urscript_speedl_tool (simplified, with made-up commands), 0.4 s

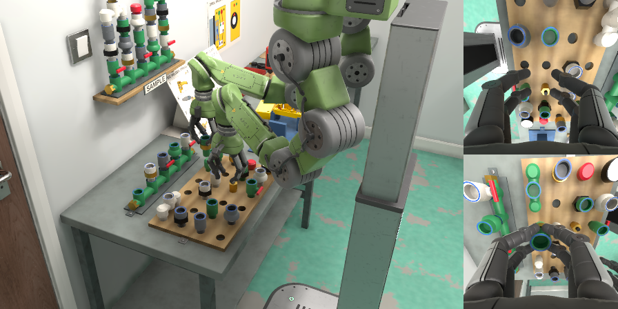R -87 751 1316, 1 100 -1, 90 -1 -44, 2, tips 19 -9 145, 18 9 145, -18 16 146, -18 -16 146. L -14 785 1153, -1 100 0, -90 -1 44, 33, tips 19 24 147, 18 -24 146, -18 -24 146, -18 24 146. Base. Camera 904, 0 53 85, 100 0 0

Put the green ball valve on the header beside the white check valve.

right: speedl(in_tool([0.112, -0.192, -0.042, 0.00, 0.00, 0.00]), a=5)
right: rq_move(255)
right: set_thumb([0.000, 0.000, 0.000])
right: set_index([0.000, 0.000, 0.000])
right: set_middle([0.000, 0.000, 0.000])
right: set_ring([0.000, 0.000, 0.000])
left: speedl(in_tool([-0.145, -0.095, 0.068, 0.00, 0.00, 0.00]), a=5)
left: rq_move(189)
left: set_thumb([0.000, 0.000, 0.000])
left: set_index([0.000, 0.000, 0.000])
left: set_middle([0.000, 0.000, 0.000])
left: set_ring([0.000, 0.000, 0.000])
set_base([0.000, 0.000, 0.000])
